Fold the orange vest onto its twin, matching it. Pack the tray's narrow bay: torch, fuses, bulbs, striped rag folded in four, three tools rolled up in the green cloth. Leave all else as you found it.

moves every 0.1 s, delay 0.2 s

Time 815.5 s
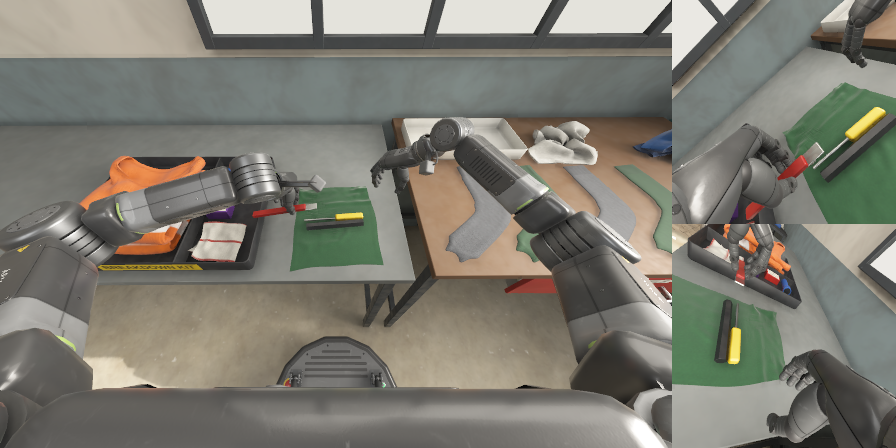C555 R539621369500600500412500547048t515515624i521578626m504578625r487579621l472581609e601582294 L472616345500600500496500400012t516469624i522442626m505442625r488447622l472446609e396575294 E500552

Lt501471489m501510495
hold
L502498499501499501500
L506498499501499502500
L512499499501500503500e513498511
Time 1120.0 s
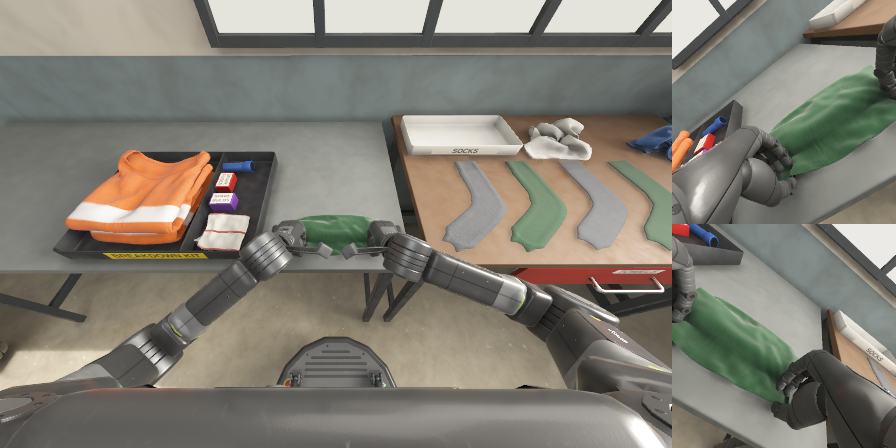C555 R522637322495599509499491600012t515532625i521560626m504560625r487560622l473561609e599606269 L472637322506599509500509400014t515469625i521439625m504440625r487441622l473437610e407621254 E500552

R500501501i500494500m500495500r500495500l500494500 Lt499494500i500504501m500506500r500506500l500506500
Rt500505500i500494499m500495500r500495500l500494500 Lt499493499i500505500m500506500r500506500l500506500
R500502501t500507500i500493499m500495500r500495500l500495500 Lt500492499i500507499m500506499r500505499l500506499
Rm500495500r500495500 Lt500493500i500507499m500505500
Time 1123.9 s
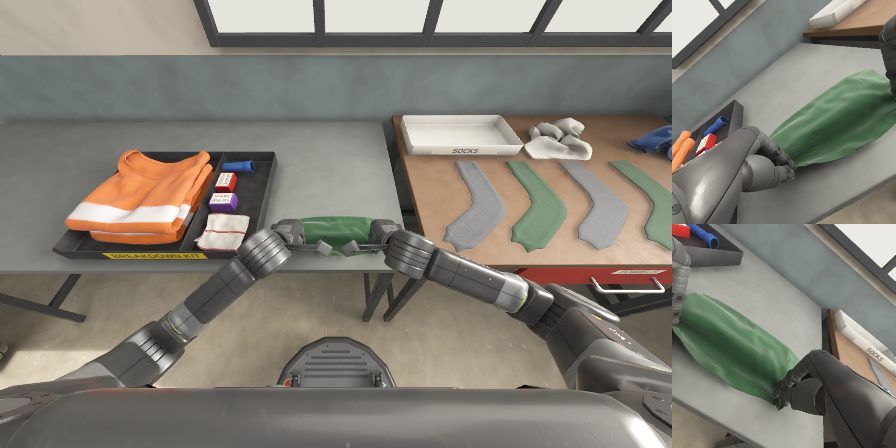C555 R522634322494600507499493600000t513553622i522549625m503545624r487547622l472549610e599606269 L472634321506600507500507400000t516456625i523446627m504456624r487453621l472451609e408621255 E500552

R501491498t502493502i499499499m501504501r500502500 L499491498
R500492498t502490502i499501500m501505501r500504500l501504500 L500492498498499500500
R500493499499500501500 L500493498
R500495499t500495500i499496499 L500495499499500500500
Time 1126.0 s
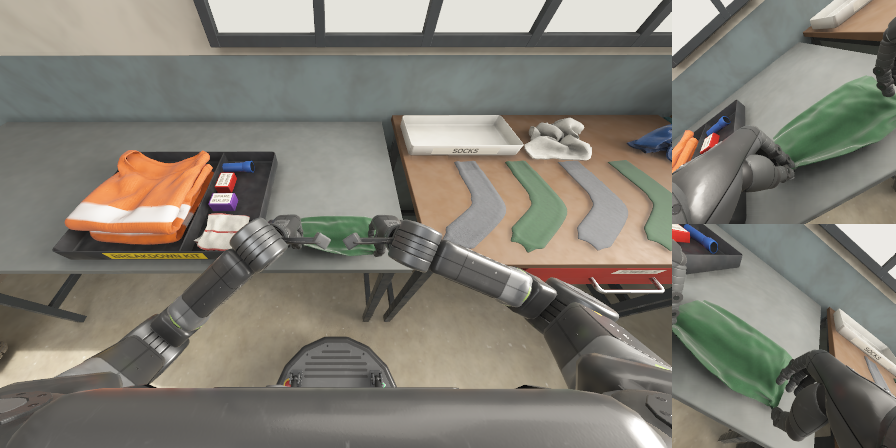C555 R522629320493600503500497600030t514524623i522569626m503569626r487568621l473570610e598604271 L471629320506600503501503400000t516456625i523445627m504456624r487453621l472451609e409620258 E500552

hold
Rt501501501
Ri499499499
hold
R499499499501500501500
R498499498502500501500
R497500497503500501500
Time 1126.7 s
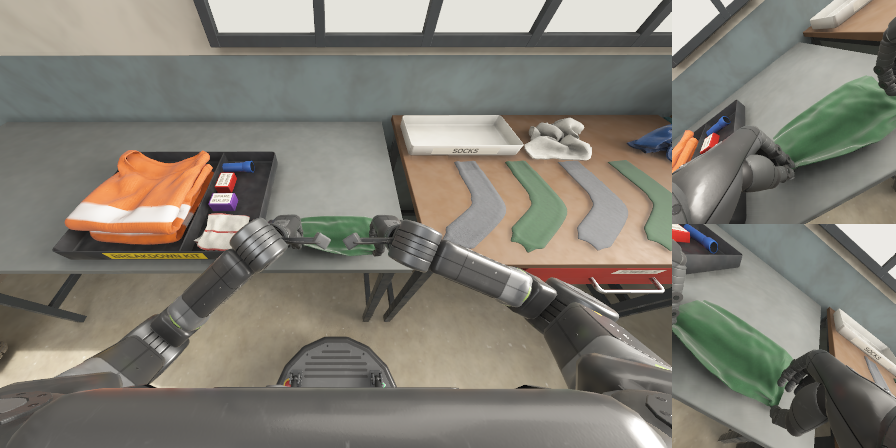C555 R522629320493600504500496600027t515525624i521568625m504568625r487568621l473570610e598604271 L471629320506600503501503400000t516456625i523445627m504456624r487453621l472451609e409620258 E500552

R496501497504500502500
R496503498504500501500
R497505499503500500500
R497507500502500500500
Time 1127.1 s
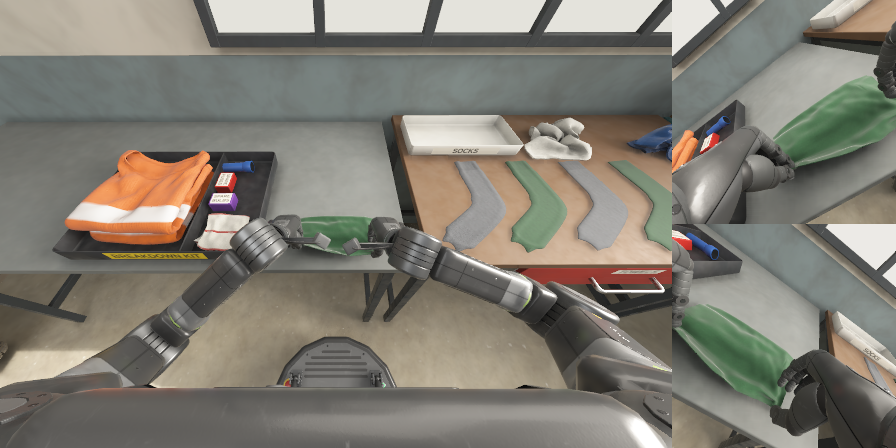C555 R521630319491599508500492600027t515525624i521568625m504568625r487568621l473570610e599606269 L471629320506600503501503400000t516456625i523445627m504456624r487453621l472451609e409620258 E500552

R498508500
R499508500
R499507500500500499500
R499506499
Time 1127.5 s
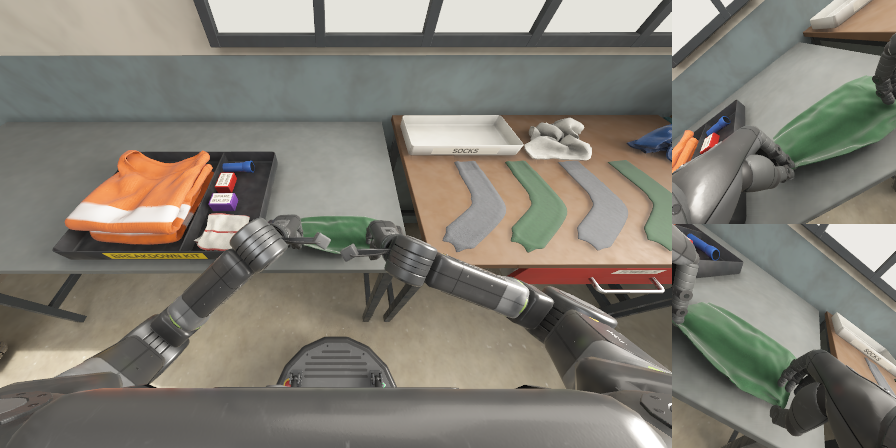C555 R520633320491599510500490600027t515525624i521568625m504568625r487568621l473570610e598607268 L471629320506600503501503400000t516456625i523445627m504456624r487453621l472451609e409620258 E500552

R499505499
R499504500
R500503500
R500501500501500499500
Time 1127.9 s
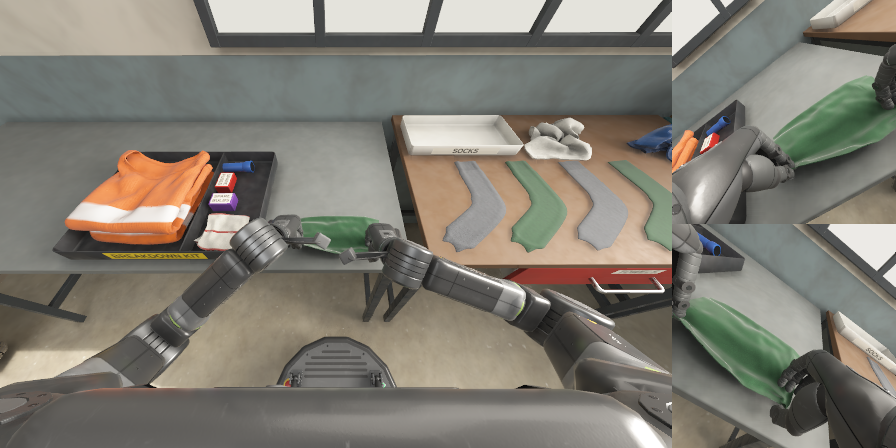C555 R520635319492599510500490600027t515525624i521568625m504568625r487568621l473570610e598608267 L471629320506600503501503400000t516456625i523445627m504456624r487453621l472451609e409620258 E500552

hold
R500499500500500500500
hold
hold
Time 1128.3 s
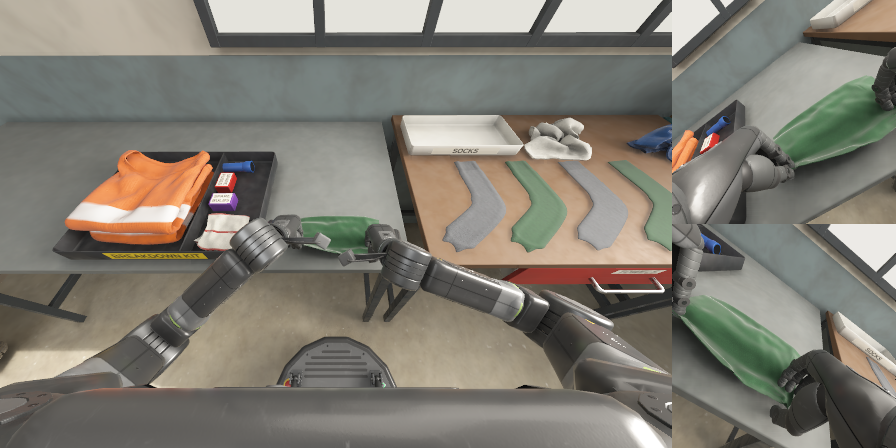C555 R520636319493599511500489599027t515525624i521568625m504568625r487568621l473570610e598608267 L471629320506600503501503400000t516456625i523445627m504456624r487453621l472451609e409620258 E500552

R500500500
R500501500
R499503500
R499503500
R499503500
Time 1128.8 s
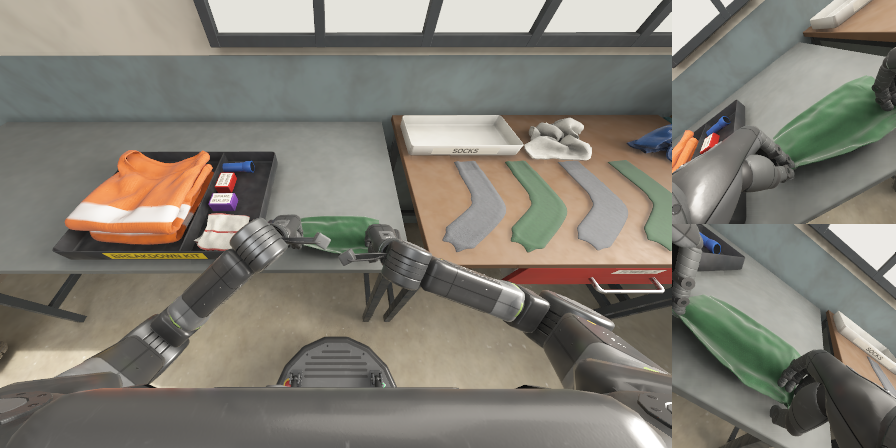C555 R520636319493599510500490599027t515525624i521568625m504568625r487568621l473570610e598608267 L471629320506600503501503400000t516456625i523445627m504456624r487453621l472451609e409620258 E500552

hold
hold
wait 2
Rt501500500
R500502500
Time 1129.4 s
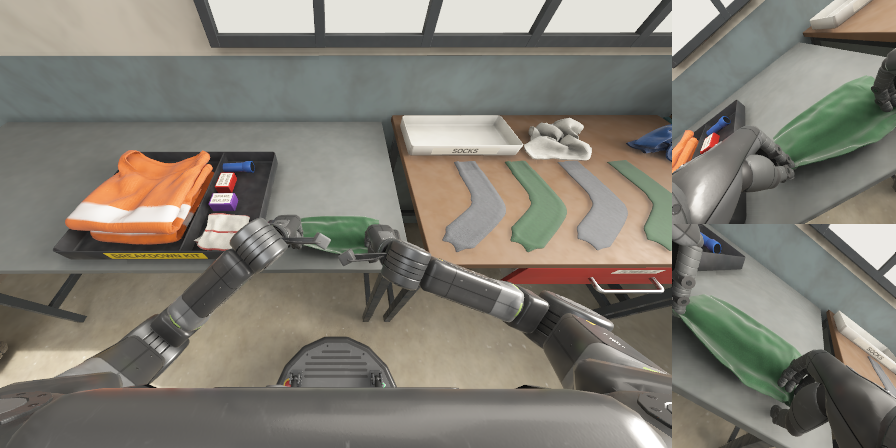C555 R520637320492599510500490599027t515526624i521568625m504568625r487568621l473570610e598608267 L471629320506600503501503400000t516456625i523445627m504456624r487453621l472451609e409620258 E500552

hold
Rt502500501
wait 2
Rt501503500i500498500m500498500r500498500l500497500
Rt500506500i500496500m500495500r500495500l500495500
Rl500495500
Rt500501499i501500500m501500500r500495500l500496500
R500502501t501511497i500495499m500498499r500494500l500495500
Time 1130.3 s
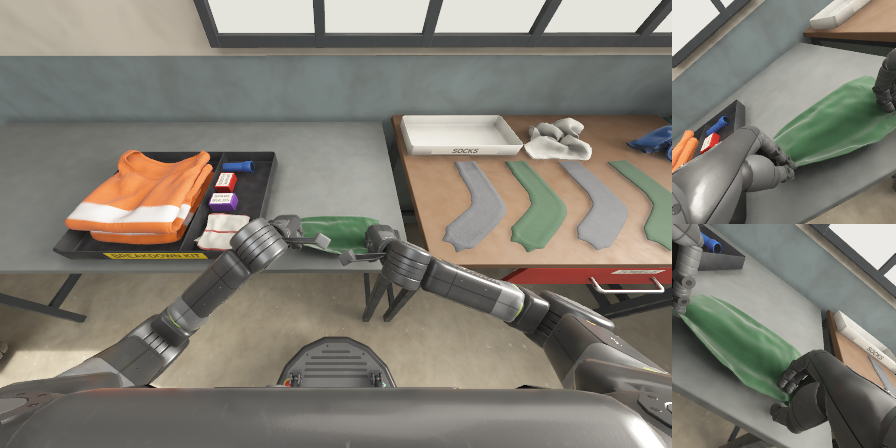C555 R520637320492599510500490599021t515529625i521565625m504564625r487565621l473566610e598608267 L471629320506600503501503400000t516456625i523445627m504456624r487453621l472451609e409620258 E500552

Rt502521493i500489497m500495498
Rt503530488i499484495m500491497
R499500500t503523489i499487495m500493497
R499501500t501510496i499492497m500497499r500498500l500498500
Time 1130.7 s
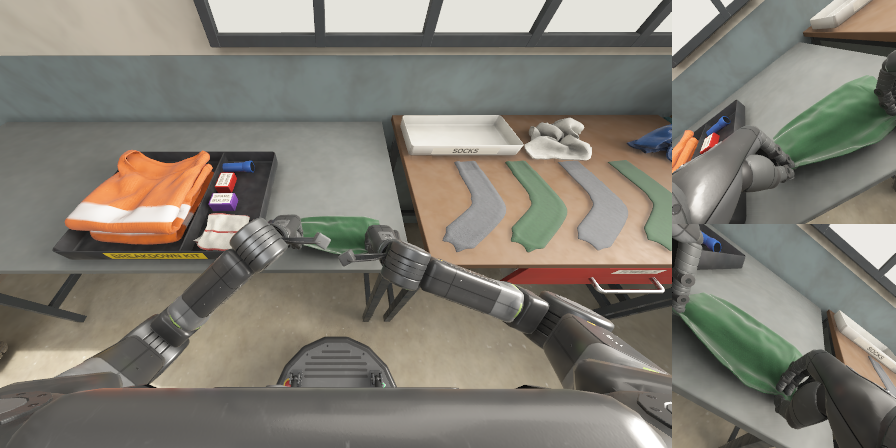C555 R520637320493599510500490599000t516544620i521557623m504560624r487559621l472561610e598608267 L471629320506600503501503400000t516456625i523445627m504456624r487453621l472451609e409620258 E500552

R500502500t501500501i500495499m500500501
R500503500t500495503i500497500m500501502r500498500l500497500
R500503500t500493504i500498500r500498500
Rt500493503r500498500l500498500
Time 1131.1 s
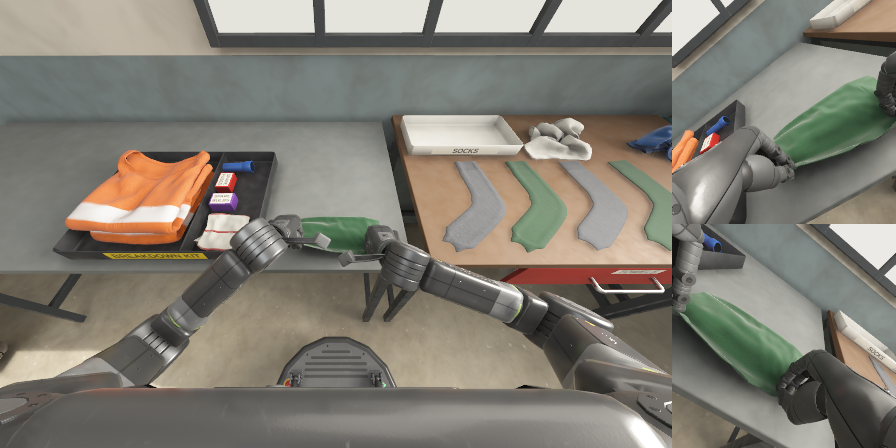C555 R520638320492599510500489599000t516549619i521558624m504557623r487557621l472559610e598608267 L471629320506600503501503400000t516456625i523445627m504456624r487453621l472451609e409620258 E500552

Rt500494502r500498500l500498500
Rt500494502r500498500
Rt500493502i500501500
Rm500502502
Rt500493503
R500503499
Ri500501501
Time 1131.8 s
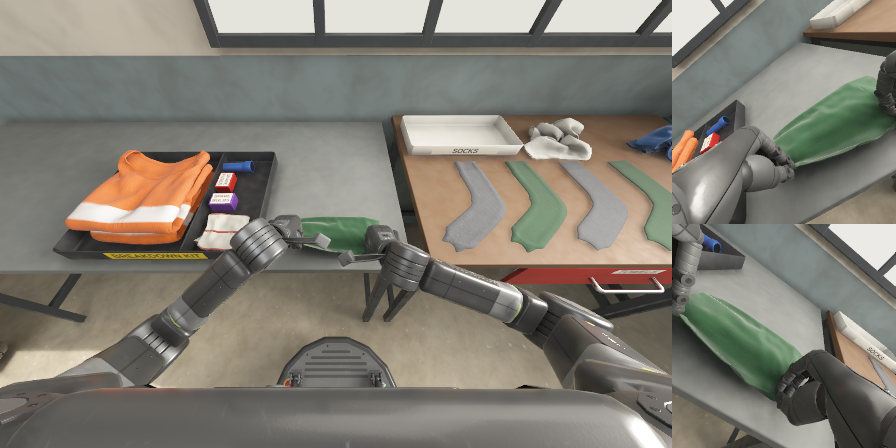C555 R520637320492599511500489599000t516544622i521558625m504556624r487554622l472556610e598608267 L471629320506600503501503400000t516456625i523445627m504456624r487453621l472451609e409620258 E500552

R500503499
hold
Ri500499500m500501501r500499500l500499500
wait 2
R500502499t499492502i500501500m500503501r500502500l500502500 L500498500
R501501499t499485502i501508500m500510501r500511501l498510501 L500497500
R501499499t499477502i500515500m500516501r500518501l500518500 L500495501500500499500
R501498499t500477501i500516500m500516500r500520500l501518500 L500494502
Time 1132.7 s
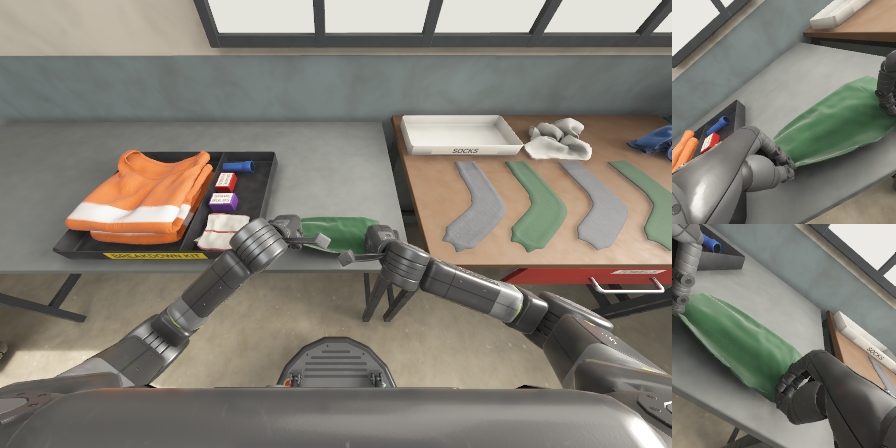C555 R519637320492599511500489599001t516542623i521559625m504558625r487554622l472556610e598608267 L471629320506600503501503400000t516456625i523445627m504456624r487453621l472451609e409620258 E500552

R501496499499500501500t499479501m500511500l501511499 L501492502500500499500
R501495499t499484500i500506500r500507499l501507499 L501491502500500499500
R501493499500500501500t500492500 L500491502500500499500
R501492499501500501500t500501500i500501500 L500491502500500499500
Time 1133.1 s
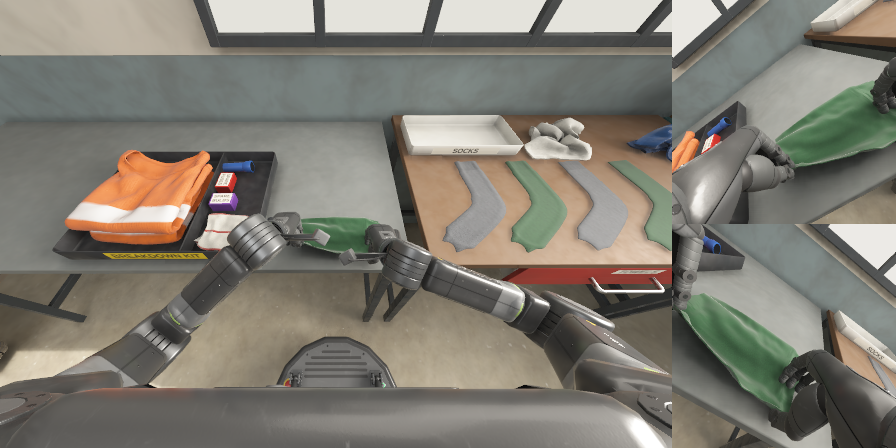C555 R520636319492599510500490600043t515518624i521575625m504576625r487575622l472576610e598608267 L472627321508600503501503400000t516456625i523445627m504456624r487453621l472451609e410620259 E500552

R501491499500500501500 L500491502
R501492499500500501500t500504500i500499500 L500491503500500499500
R501492498500499501500 L500491504
R502492498500499501500 L500491504500500499500
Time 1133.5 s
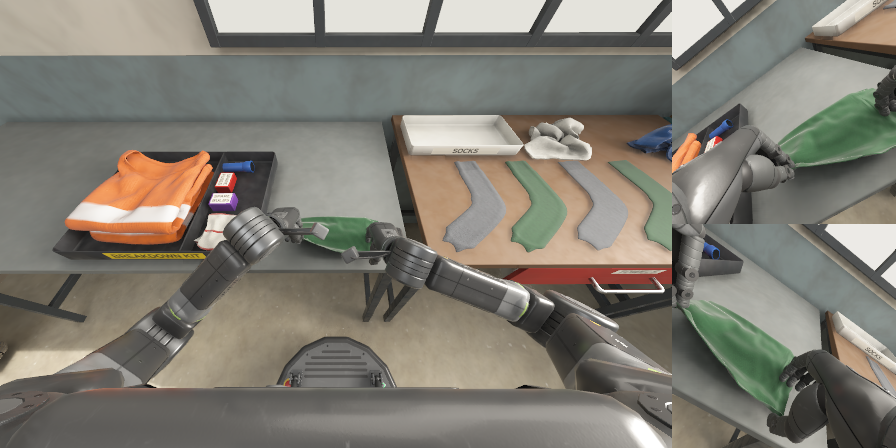C555 R520633319490599510500490600046t515516624i521577625m504576625r487577621l473578609e599607267 L472623321509600503501503400000t516456625i523445627m504456624r487453621l472451609e411620262 E500552

R501491497500500502500 L501491503
R501492497 L501492504
R501493496500500501500 L500492505500500499500
R501493497500500501500 L500492505
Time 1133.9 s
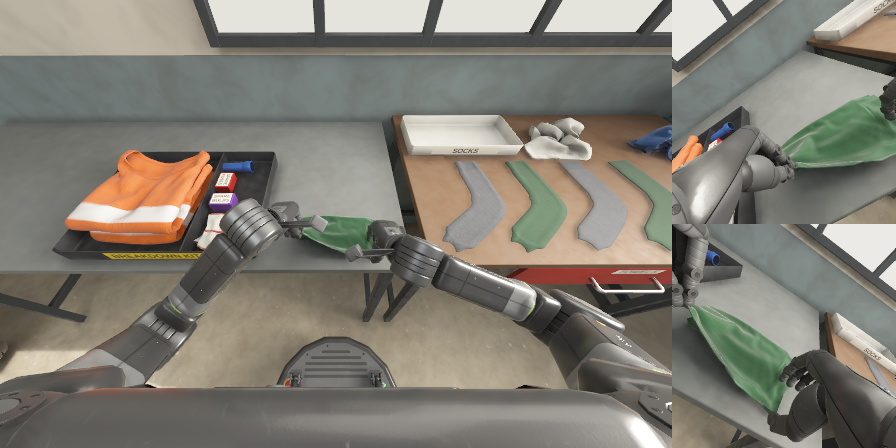C555 R521630318488599510500490599044t515517624i521576625m504576625r487577621l473578609e600606267 L472619323510599503501503400000t516456625i523445627m504456624r487453621l472451609e412619265 E500552

R501493497 L500493504
R501494497500500501500 L500494503
R501495498 L500495503
R500497498
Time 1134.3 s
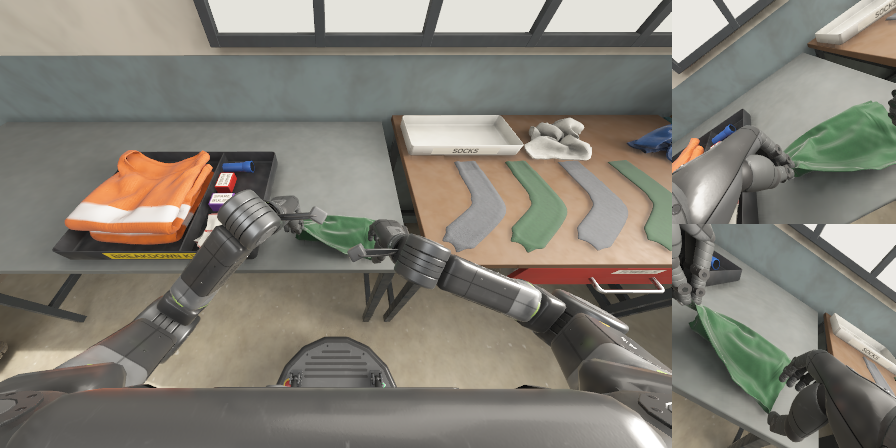C555 R521627317487599510500490599044t515517624i521576625m504576625r487577621l473578609e601606266 L472617325510599503501503400000t516456625i523445627m504456624r487453621l472451609e413618267 E500552

L500498501
R499499499
hold
hold
R500499500
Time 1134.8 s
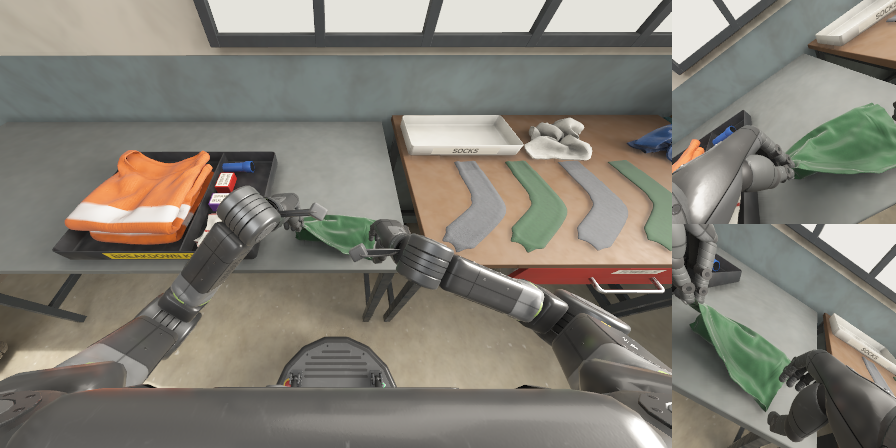C555 R521627316487599510500490599044t515517624i521576625m504576625r487577621l473578609e601606266 L472616326511599503501503400000t516456625i523445627m504456624r487453621l472451609e414617268 E500552

Rt500505500i500495500m500495500r500495500l500495500
R498500500t500510500m500490500r500490500
R496501499i500495500m500495500r500495500l500495500
R495502498499500499500t500503500i500495500m500495500r500495500l500495500
R494503498t500502500i500495500l500495500
R492504499499500499500t501509498i500495499m500496499l500497500
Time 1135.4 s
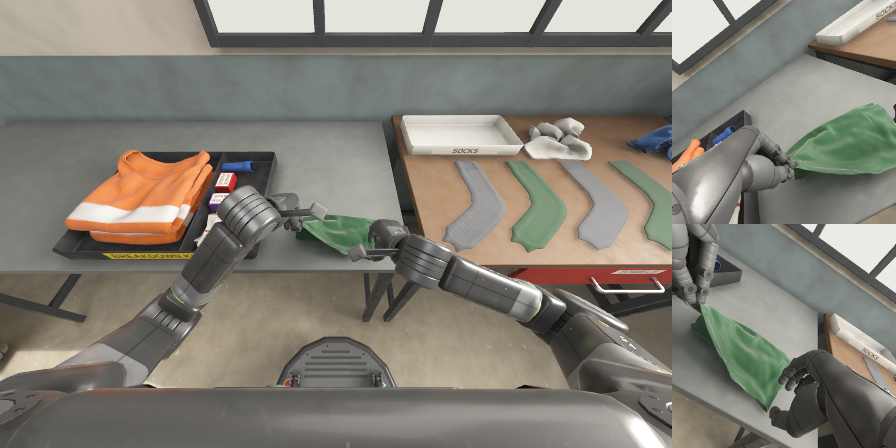C555 R520627316487599510500490600029t515526624i521570625m504569625r487570621l472573609e600606267 L472616326511599503501503400000t516456625i523445627m504456624r487453621l472451609e414617268 E500552

R492506499498500499500t500500501i500499500m500499500
R493507499498500498500t500505499i500496499m500498499
R495508499t501516495i500490497m500495498
R496509499499500499500t500498500i500501500m500501500e497501501
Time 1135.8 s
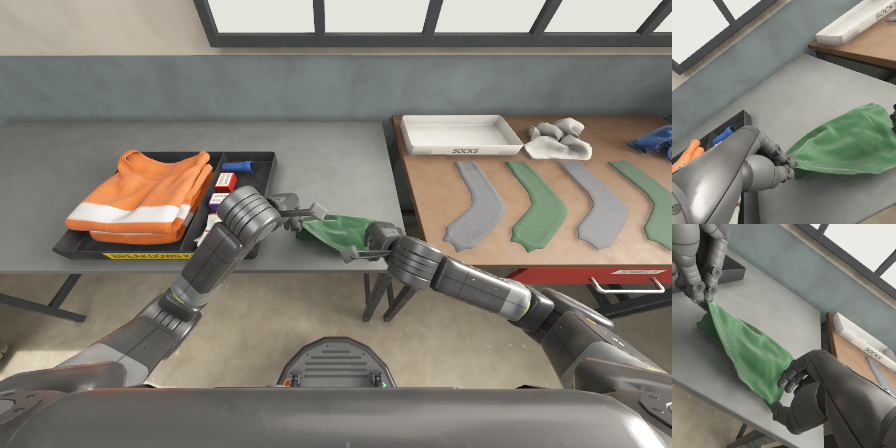C555 R518629316488599508500492600020t516530623i521566625m504566625r487567621l472569609e597608268 L472616326511599503501503400000t516456625i523445627m504456624r487453621l472451609e414617268 E500552

R498510499499500499500
R498509499499500499500t499489503
R499509499499500499500i500502501m500501501
R499507499
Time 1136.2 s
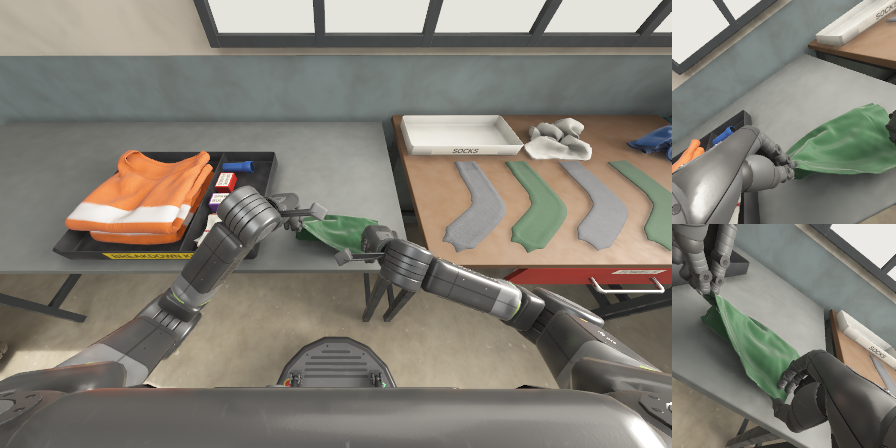C555 R516633315490599506499494600021t515530624i521565625m504566625r487567621l472569609e595609268 L472616326511599503501503400000t516456625i523445627m504456624r487453621l472451609e414617268 E500552

R500506500
R500504500
Lm502510494
hold
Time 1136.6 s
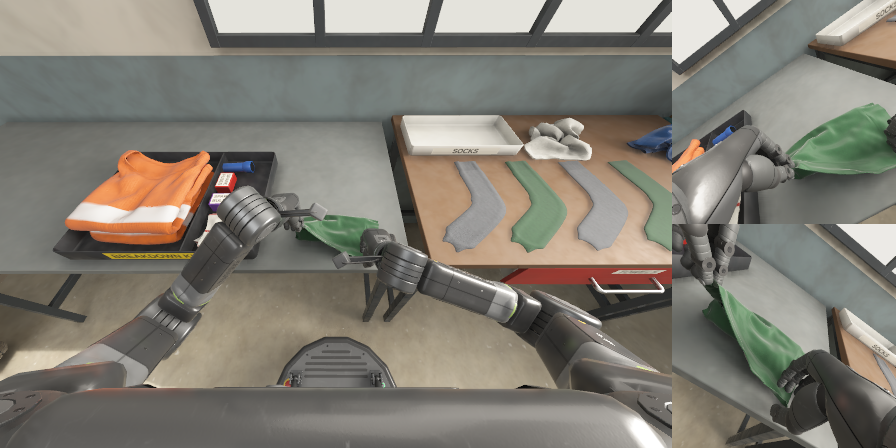C555 R516636315491599505499495600024t515527624i521566625m504567625r487567621l472569609e595610267 L472616326511599503501503400000t516456625i523445627m504456624r487453621l472451609e414617268 E500552

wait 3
R499500500t500502500i500498500m500498500r500499500l500498500
R499501500499500499500t500506500i500495500m500495500r500495500l500495500
Ri500495500m500495500l500495500
Rt500505500i500494500m500495500r500495500l500495500
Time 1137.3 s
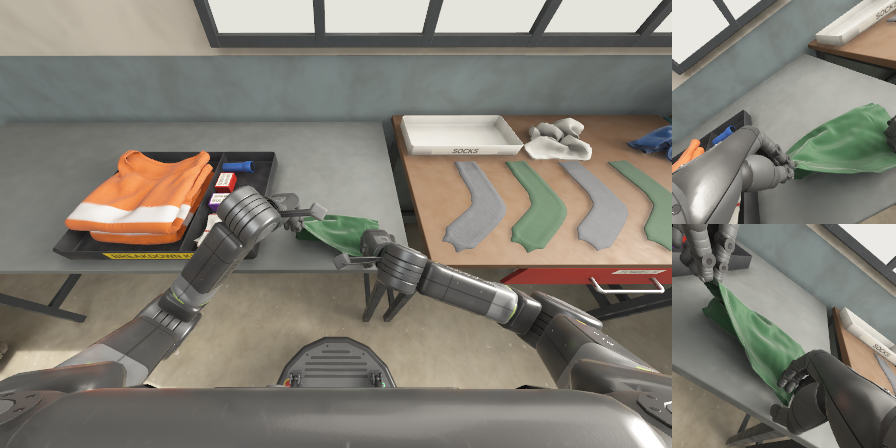C555 R516637315491599505499494600023t515527624i521566626m504566625r487567621l472569609e595610267 L472616326511599503501503400000t516455625i523445627m504457624r487453621l472451609e414617268 E500552

R500501500t500504500i500494500m500495500r500495500l500495500
Rt500504500i500494500m500495500r500495500l500495500
Rt500504500i500494500m500495500r500495500l500495500
Rt500505500i500494500m500495500r500495500l501495500
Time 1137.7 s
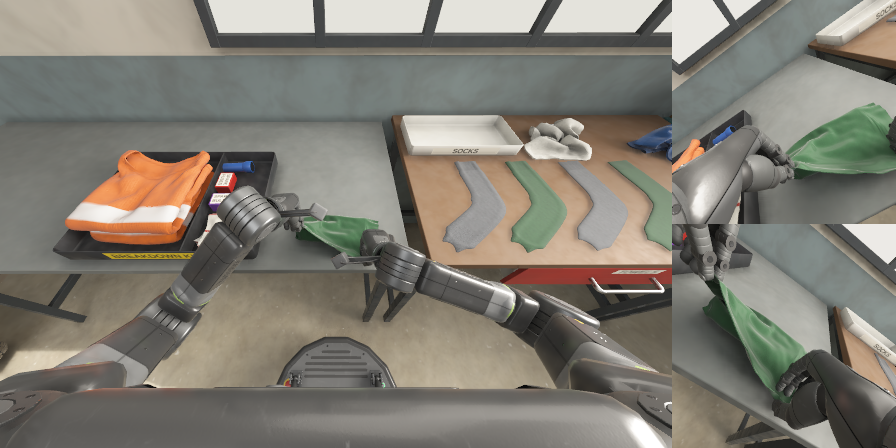C555 R516637315492600505499495600009t515534624i521558626m504558625r487559622l472561609e595610268 L472616326511599503501503400000t516455625i523445627m504457624r487453621l472451609e414617268 E500552

Rt500505500i500493499m500495500r500495500l501495500
Rt500505500i500493498m500495500r500495500l500495500
R500501499t500506500m500495500r500495500l500495500
Rt500505499m500495500r500495500l500495500
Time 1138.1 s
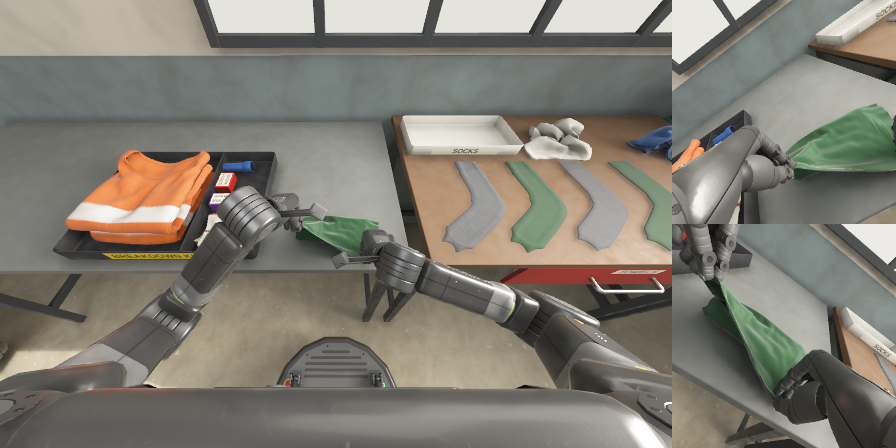C555 R516637315492600505499495600000t515538625i521552626m504552625r487553622l473555609e595610268 L472616326511599503501503400000t516455625i522445627m504457624r487453621l472451609e414617268 E500552

Rt501512496i499493498m500498499
Rt503530487i498484493m500493496
Rt506544474i497475487m501489493
Rt507545471i497475486m501487493 Lm502509494
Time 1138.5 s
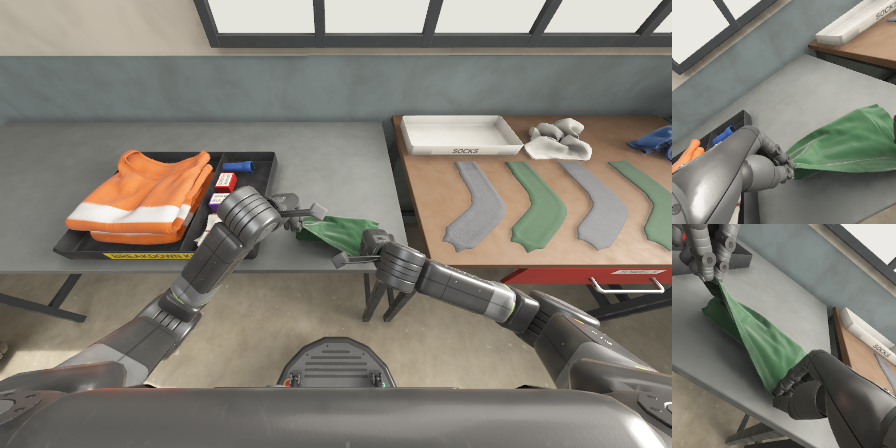C555 R516637315492600505499495600000t515539626i521551626m504550626r487548622l472549609e595610268 L472616326511599503501503400000t516455625i522445627m504457624r487453621l472451609e414617268 E500552

hold
hold
Rm499485491
hold
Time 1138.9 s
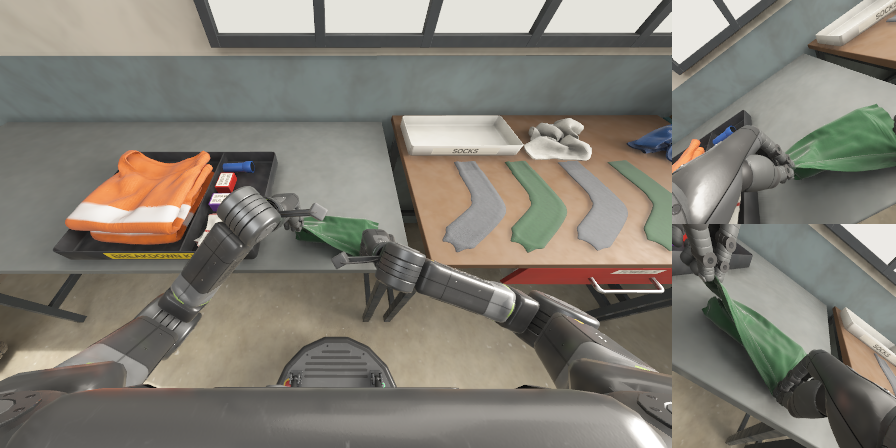C555 R516637315492600505499495600000t515547623i522549625m506552626r487547622l472549609e595610268 L472616326511599503501503400000t516455625i522445627m504456624r487453621l472451609e414617268 E500552

hold
Rt508539473
hold
hold
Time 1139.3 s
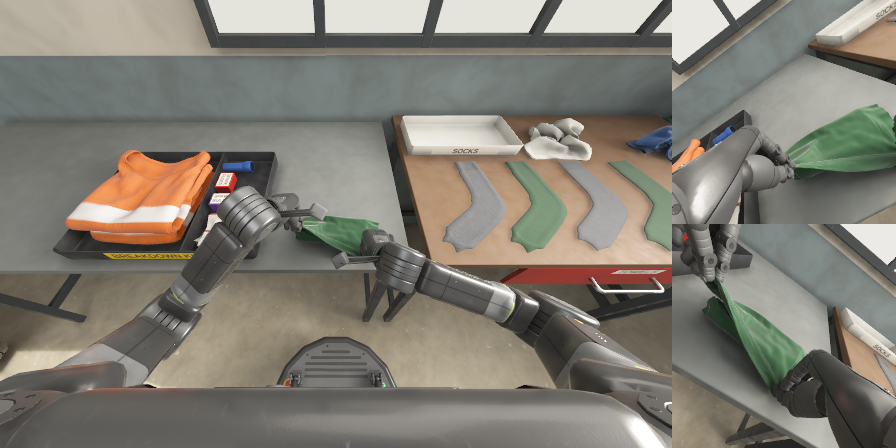C555 R516637315491600505499495600000t514548623i522549625m505552626r487547622l472549609e595610268 L472616326511599503501503400000t516455625i522445627m504456624r487453621l472451609e414617268 E500552

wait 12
R501500500
R502498500
R502495501
R502492501
R502489502
R503487502
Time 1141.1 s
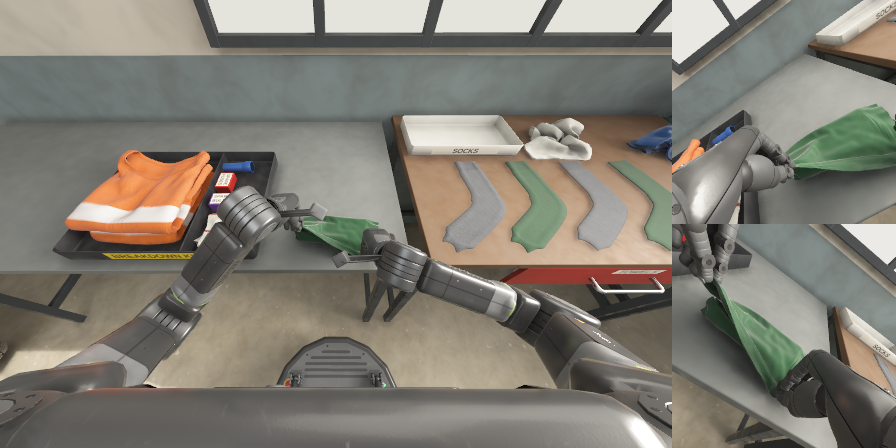C555 R517636315492600504499495600000t513548623i522549625m505553626r487547622l472549609e595610268 L472616326511599503501503400000t516455625i522445627m504456624r487453621l472451609e414617268 E500552

R503486503
R503486503
R503487504500501500500
R503487504
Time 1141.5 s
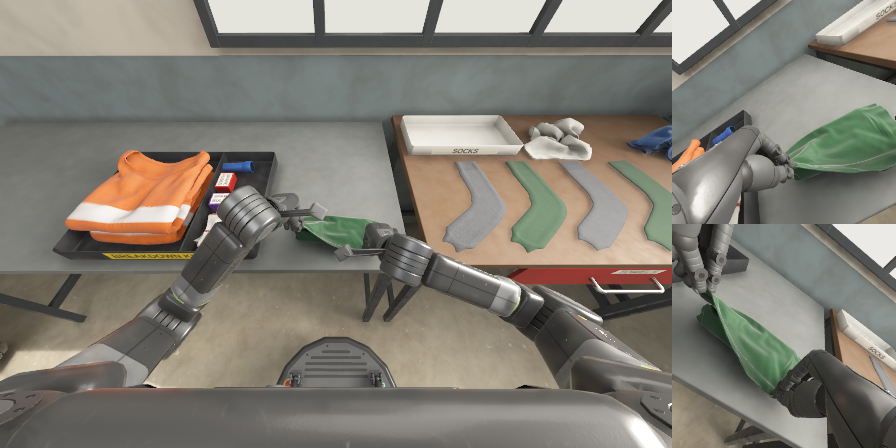C555 R518631316492600505499495600000t513548623i522549625m505553626r487547622l472549609e595608270 L472616326511599503501503400000t516455625i522445627m504456624r487453621l472451609e414617268 E500552

R503487504500500501500
R503486504499500501500e504492507
R504486506499500501500e504492508
R504487506499500501500
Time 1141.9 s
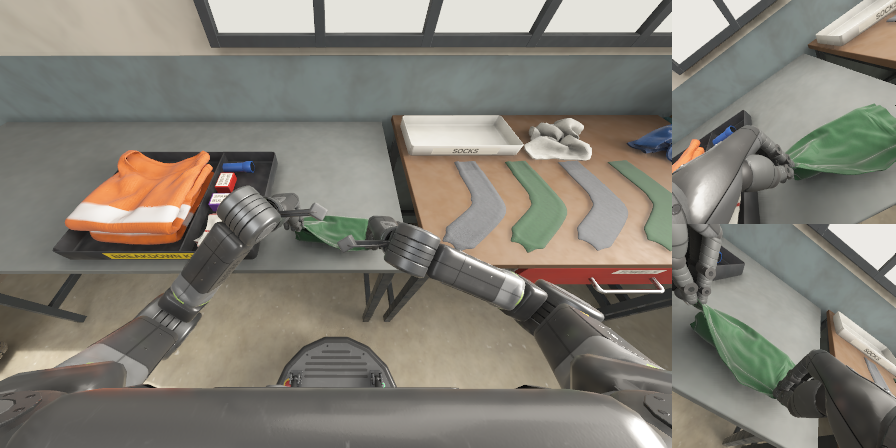C555 R519625318491599504500496600000t513548623i522549625m505553626r487547622l472549609e596606272 L472616326511599503501503400000t516455625i522445627m504456624r487453621l472451609e414617268 E500552

R503488507
R503488507
R502489507
R502489508
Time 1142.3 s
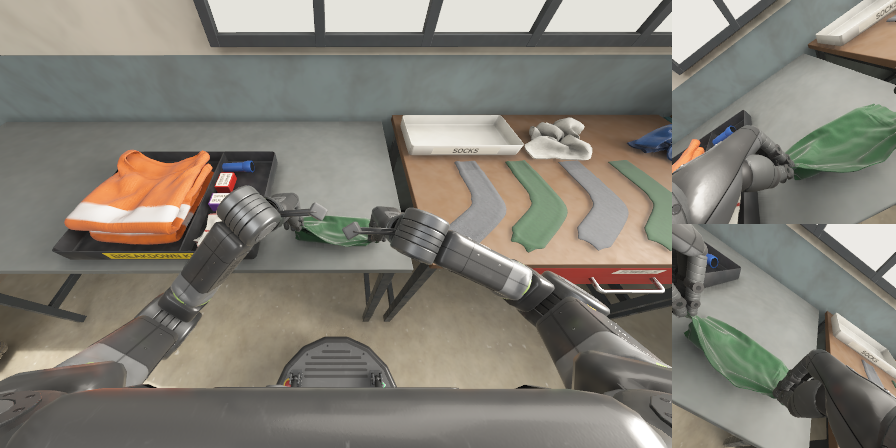C555 R520621321490599503500497600000t513548623i522549625m505553626r487547622l472549609e596604274 L472616326511599503501503400000t516455625i522445627m504456624r487453621l472451609e414617268 E500552

R501491508
R501492507
R501494505
R501495503
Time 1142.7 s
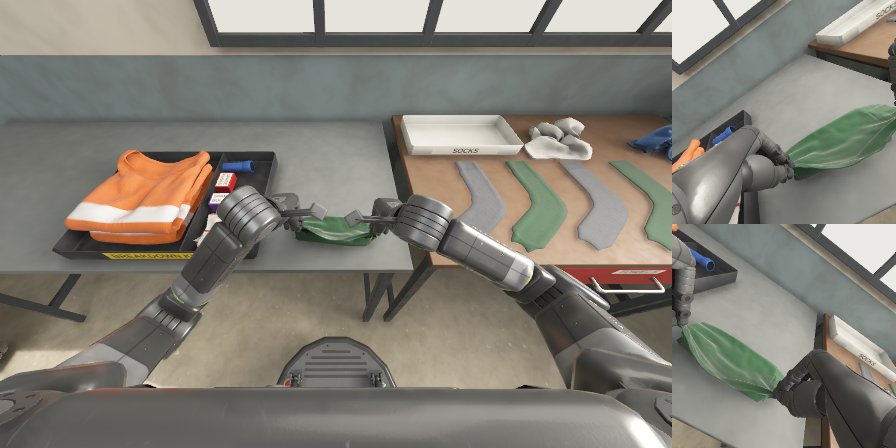C555 R521617324490599503500497600000t513548623i522549625m505553626r487547622l472549609e596602277 L472616326511599503501503400000t516455625i522445627m504456624r487453621l472451609e414617268 E500552

hold
hold
hold
hold
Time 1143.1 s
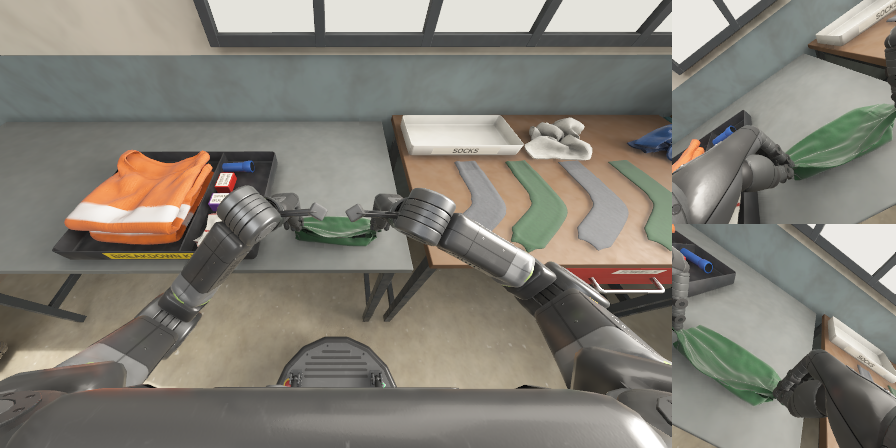C555 R521616325490599503500497600000t513548623i522549625m505553626r487547622l472549609e595601278 L472616326511599503501503400000t516455625i522445627m504456624r487453621l472451609e414617268 E500552

R499498501 L500498501
R499497503 L500497502
R500494506 L499495504
R500493507 L499494506
R500491509 L499492508
R499490511 L499492510
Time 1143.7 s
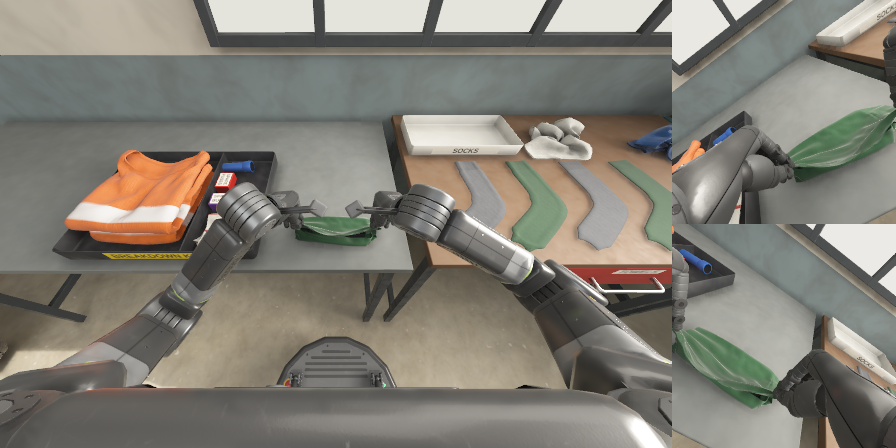C555 R521614327490599503500497600000t513548623i522549625m505553626r487547622l472549609e595601279 L472615327511599503501503400000t516455625i522445627m504456624r487453621l472451609e414617269 E500552

R500490512 L499492511
R500491513 L499492512
R500492513500500501500 L499493512
R500492514 L499493513
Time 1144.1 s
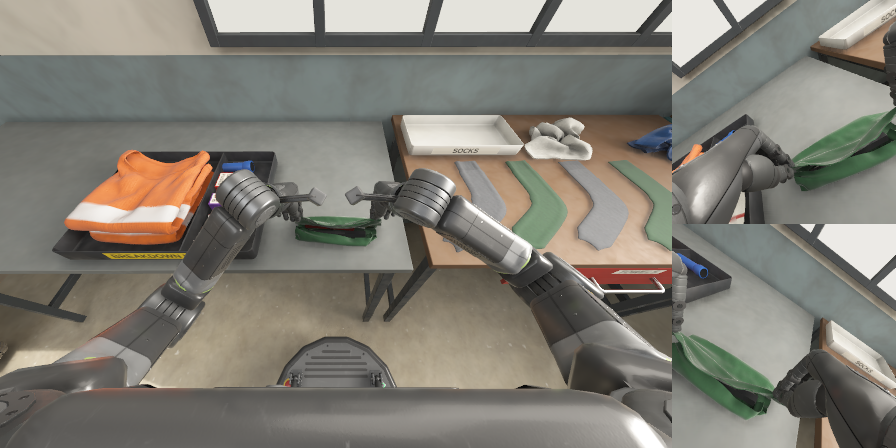C555 R521611331490599503500497600000t513548623i522549625m505553626r487547622l472549609e594599281 L472612331510599503501503400000t516455625i522445627m504456624r487453621l472451609e415615272 E500552

R500493514 L500494513
R499495514 L500494514
R499495514 L499495514
R500495514 L499495514
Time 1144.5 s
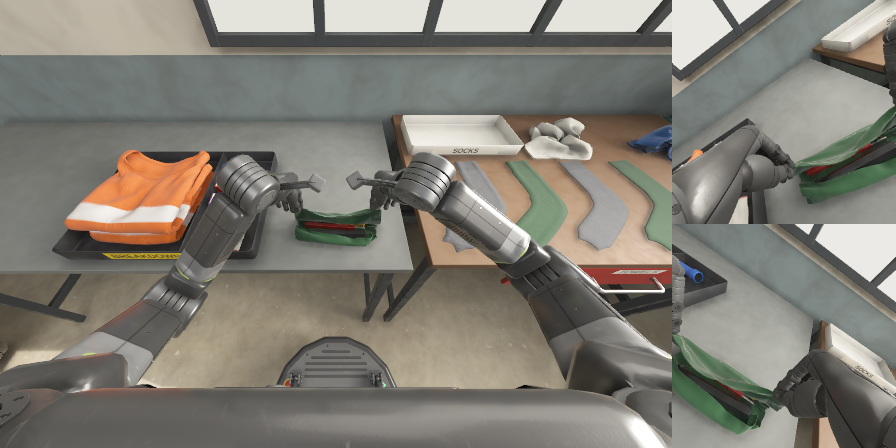C555 R521609337489599503500497600000t513548623i522549625m505553626r487547622l472549609e592597284 L472610336511599503501503400000t516455625i522445627m504456624r487453621l472451609e416613276 E500552

R500495514e499493506 L499496514e499493508
R500496514 L499497514
R500497512 L499497513501500500500
R500498510 L499497510
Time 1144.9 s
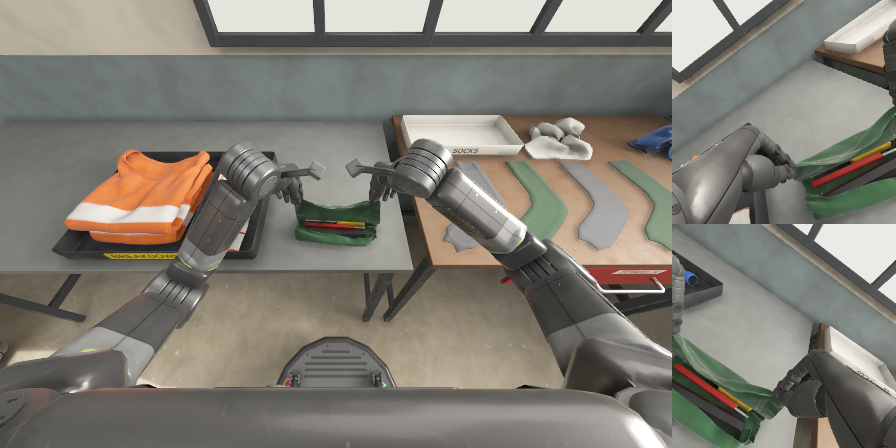C555 R521607344489599503500497600000t513548623i522549625m505553626r487547622l472549609e591595287 L471609343510599503501503400000t516455625i522445627m504456624r487453621l472451609e417610280 E500552

R500498507 L500498507
R500498505 L500498505
hold
hold
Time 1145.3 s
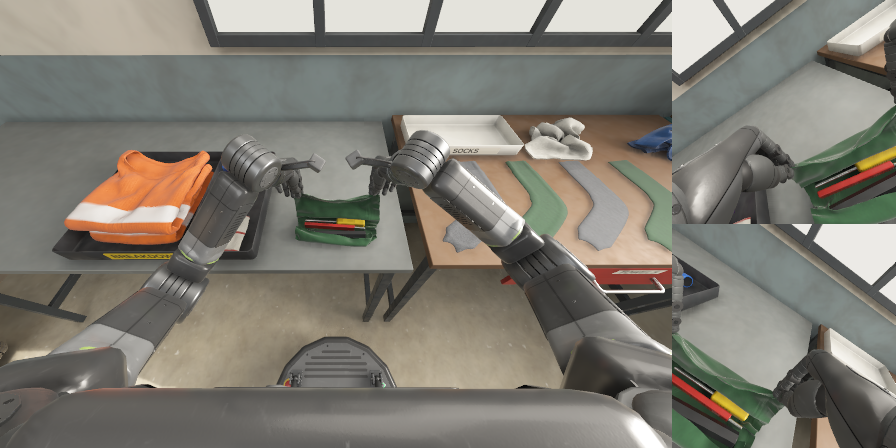C555 R521607347489599503500497600000t513548623i522549625m505553626r487547622l472549609e590594288 L471608347510599504501504400000t516455625i522445627m504456624r487453621l472451609e417609281 E500552

hold
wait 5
R500500502 L499499501
R500500505 L499500504
R500501509 L500500508
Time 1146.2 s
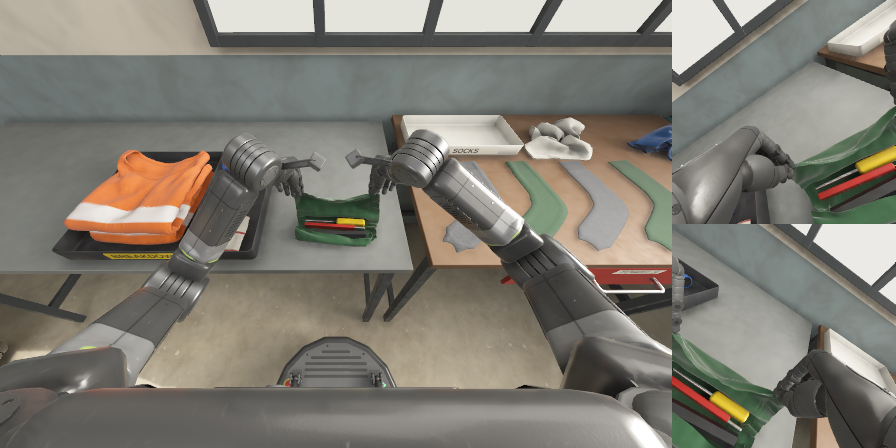C555 R521607347489599503500497600000t513548623i522549625m505553626r487547622l472549609e590594288 L471608347511599504501504400000t516455625i522445627m504456624r487453621l472451609e417609281 E500552

R500501512 L500501510
R500503516501499500500 L500501513
R499505519 L500502515500501500500
R499507520 L500502517
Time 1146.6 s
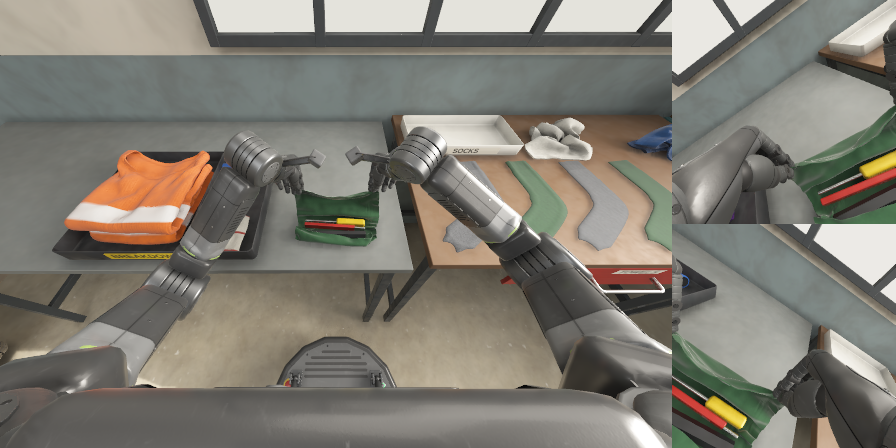C555 R521608352489599503500497600000t513548623i522549625m505553626r487547622l472549609e589594289 L471609351511599504501503400000t516455625i522445627m504456624r487453621l472451609e418608283 E500552

R499508519 L500503516500500500500
R500509519500500499500 L499504516
R499510518 L500505515
R499511517 L500505514
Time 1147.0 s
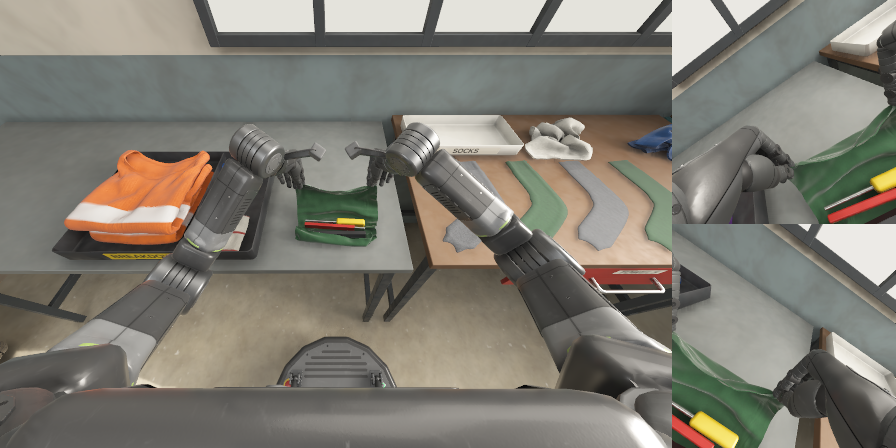C555 R521610359489599503499496600000t513548623i522549625m505553626r487547622l472549609e587593290 L471610357511599503500503400000t516455625i522445627m504456624r487453621l472451609e419607285 E500552

R499513516 L500506513
R500514515501500499500 L500506512
R499515514 L500507511
R499516513 L500507510
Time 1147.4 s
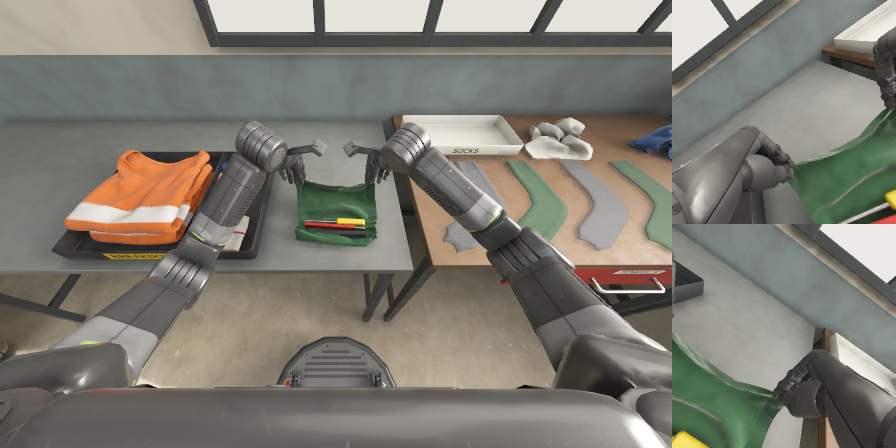C555 R521615366490599503499497600000t513548623i522549625m505553626r487547622l472549609e584594292 L471613363510599503500503400000t516455625i522445627m504456624r487453621l472451609e421606286 E500552

R499517512500501499500 L500508510
R499517511 L499508510
R499518510 L499508509
R499519508501500499500 L500508508
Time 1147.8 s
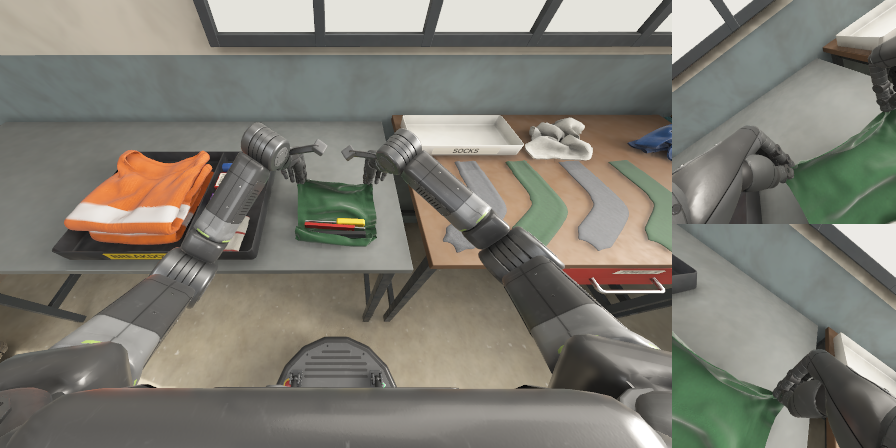C555 R520622372491600503499497600000t513548623i522549625m505553626r487547622l472549609e580595292 L471616367510599503500503400000t516455625i522445627m504456624r487453621l472451609e422605287 E500552

R498519507e495502501 L500508506
R498517506 L500507505
R499513504500500499500 L500505504
R499510502 L500504503
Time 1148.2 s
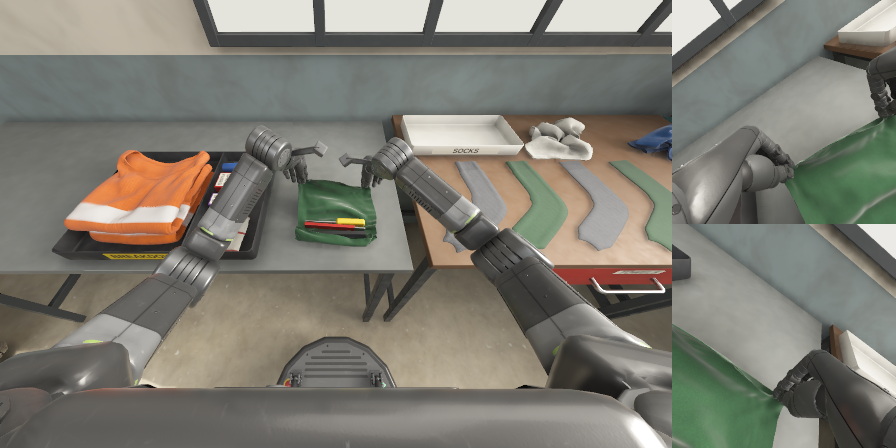C555 R520631376493600504499496600000t513549623i522549625m505553626r487547622l472549609e577596293 L471620371510599503500503400000t516455625i522445627m504456624r487453621l472451609e423605287 E500552

R500507501 L500502501
R500504500 L500501500
hold
hold
